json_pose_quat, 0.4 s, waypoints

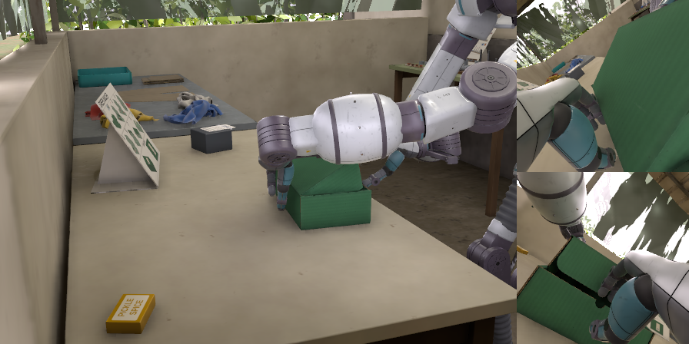R 605 13 863, 73 -11 -67, 67 -10 74, 45, tips 22 26 153, 30 90 155, 6 92 155. L 820 3 830, -7 -26 -96, 24 93 -27, 43, tips 22 -26 153, 30 -90 155, 6 -90 154. Base. Camera 1290 1265 1285, -30 -91 -28, -95 32 -3
{"right": {"position": [0.605, 0.013, 0.863], "rotation": [0.305, 0.693, 0.597, 0.265], "gripper": 0.045, "thumb": [0.022, 0.026, 0.153], "index": [0.030, 0.090, 0.155], "middle": [0.006, 0.092, 0.155]}, "left": {"position": [0.820, 0.003, 0.830], "rotation": [0.018, -0.123, -0.983, 0.134], "gripper": 0.043, "thumb": [0.022, -0.026, 0.153], "index": [0.030, -0.090, 0.155], "middle": [0.006, -0.090, 0.154]}, "base": [0.000, 0.000, 0.000]}

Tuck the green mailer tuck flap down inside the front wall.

{"right": {"position": [0.601, 0.015, 0.854], "rotation": [0.291, 0.699, 0.602, 0.253], "gripper": 0.044, "middle": [0.006, 0.091, 0.155]}, "left": {"position": [0.819, 0.004, 0.828], "rotation": [0.016, -0.128, -0.983, 0.133], "gripper": 0.044, "index": [0.031, -0.091, 0.155]}}
